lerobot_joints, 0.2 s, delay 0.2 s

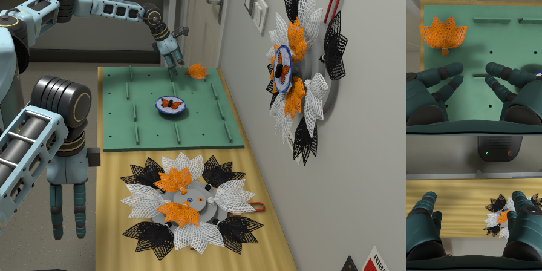R joints 3 99 38 143 -50 106 151, 249 -261 301, 0 0 -100, 0 100 0, 112, tips 19 -66 131, 19 66 131, -19 66 131, -19 -66 131. L joints 87 74 -103 63 -75 47 -106, 564 586 88, 50 0 -87, 1 -100 0, 28, tips 19 22 109, 19 -22 109, -19 -27 131, -19 27 131. Torso joints 685. Base. Camera 323 -842 926, 20 76 -62, 98 -16 11
{"right_j1.pos": 3.0, "right_j2.pos": 99.2, "right_j3.pos": 38.3, "right_j4.pos": 142.5, "right_j5.pos": -50.4, "right_j6.pos": 105.6, "right_j7.pos": 151.1, "right_grip.pos": 100, "right_thumb_x.pos": 18.6, "right_thumb_y.pos": -65.9, "right_thumb_z.pos": 131.2, "right_index_x.pos": 18.6, "right_index_y.pos": 65.7, "right_index_z.pos": 131.2, "right_middle_x.pos": -18.6, "right_middle_y.pos": 65.7, "right_middle_z.pos": 131.2, "right_ring_x.pos": -18.6, "right_ring_y.pos": -65.7, "right_ring_z.pos": 131.2, "left_j1.pos": 87.5, "left_j2.pos": 74.5, "left_j3.pos": -102.6, "left_j4.pos": 62.7, "left_j5.pos": -75.5, "left_j6.pos": 47.2, "left_j7.pos": -106.1, "left_grip.pos": 25, "left_thumb_x.pos": 18.6, "left_thumb_y.pos": 22.1, "left_thumb_z.pos": 109.2, "left_index_x.pos": 18.6, "left_index_y.pos": -21.7, "left_index_z.pos": 109.0, "left_middle_x.pos": -18.6, "left_middle_y.pos": -27.0, "left_middle_z.pos": 131.0, "left_ring_x.pos": -18.6, "left_ring_y.pos": 26.8, "left_ring_z.pos": 130.8, "t1.pos": 684.9, "forward.pos": 0.0, "left.pos": 0.0, "turn_left.pos": 0.0}

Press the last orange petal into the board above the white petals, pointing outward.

{"right_j1.pos": 2.4, "right_j2.pos": 100.7, "right_j3.pos": 38.2, "right_j4.pos": 142.1, "right_j5.pos": -50.2, "right_j6.pos": 104.4, "right_j7.pos": 150.8, "right_grip.pos": 100, "right_thumb_x.pos": 18.6, "right_thumb_y.pos": -65.8, "right_thumb_z.pos": 131.2, "right_index_x.pos": 18.6, "right_index_y.pos": 65.7, "right_index_z.pos": 131.2, "right_middle_x.pos": -18.6, "right_middle_y.pos": 65.7, "right_middle_z.pos": 131.2, "right_ring_x.pos": -18.6, "right_ring_y.pos": -65.7, "right_ring_z.pos": 131.2, "left_j1.pos": 86.9, "left_j2.pos": 73.7, "left_j3.pos": -102.5, "left_j4.pos": 61.3, "left_j5.pos": -74.5, "left_j6.pos": 47.2, "left_j7.pos": -107.0, "left_grip.pos": 25, "left_thumb_x.pos": 18.6, "left_thumb_y.pos": 21.9, "left_thumb_z.pos": 108.7, "left_index_x.pos": 18.6, "left_index_y.pos": -21.2, "left_index_z.pos": 108.5, "left_middle_x.pos": -18.6, "left_middle_y.pos": -27.4, "left_middle_z.pos": 130.4, "left_ring_x.pos": -18.6, "left_ring_y.pos": 26.9, "left_ring_z.pos": 130.3, "t1.pos": 684.9, "forward.pos": 5.3, "left.pos": 7.4, "turn_left.pos": 0.0}
